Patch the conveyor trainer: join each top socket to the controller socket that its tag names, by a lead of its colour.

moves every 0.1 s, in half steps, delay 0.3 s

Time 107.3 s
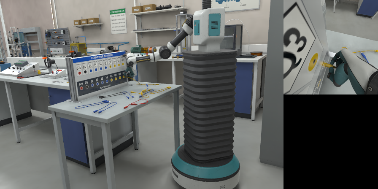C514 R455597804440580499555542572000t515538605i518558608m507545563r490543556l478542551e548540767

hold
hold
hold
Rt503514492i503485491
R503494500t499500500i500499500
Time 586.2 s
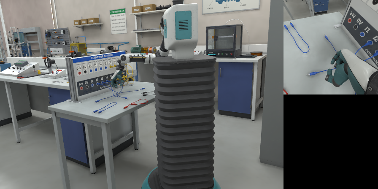C514 R451598703534589469406533490008t517531607i518563608m507544574r490540566l479539559e537545717

R521518484482464516500
R524524480479466516500
R525526482478470518500
R521526484479478519500
R516520487483486517500
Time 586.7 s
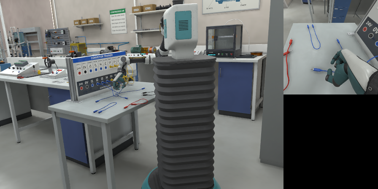C514 R455603700534589469412519458008t517531607i518563608m507544574r490540566l479539559e538544718

R509510492490492510500
hold
hold
R500498497
hold
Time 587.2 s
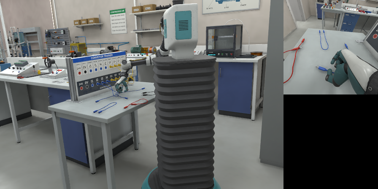C514 R459609697529588461419501442008t517531607i518563608m507544574r490540566l479539559e539544718

R505504494
R510514488500498500500
R515526481500496500500
R515536481
R512538482
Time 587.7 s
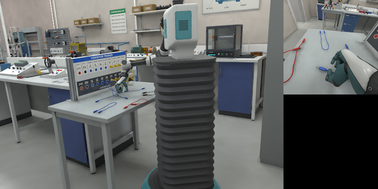C514 R459609696529587461419500441008t517531607i518563608m507544574r490540566l479539559e539544718

R510538485502498501500
R507530488
R506520492
R504512495
hold
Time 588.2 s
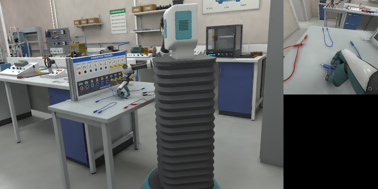C514 R462618692529588462421500439008t517531607i518563608m507544574r490540566l479539559e539548713

hold
Rt500504500i501495500
hold
hold
Rt499503500i500496500
